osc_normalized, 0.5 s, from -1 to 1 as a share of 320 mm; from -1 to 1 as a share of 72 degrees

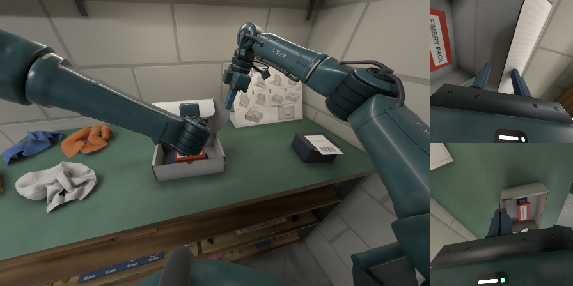R 600 -166 1035, 7 24 -97, -100 2 -7, 2. L 546 -26 1022, 95 -3 -31, 31 -1 95, 45. Base. Camera 114 -17 1245, 78 -16 -61, -20 -98 0

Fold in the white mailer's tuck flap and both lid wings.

[0.000, 0.000, 0.000, 0.000, 0.000, 0.000, 1.00, -0.030, 0.001, 0.086, 0.000, 0.055, 0.000, 0.18, 0.000, 0.000, 0.000]
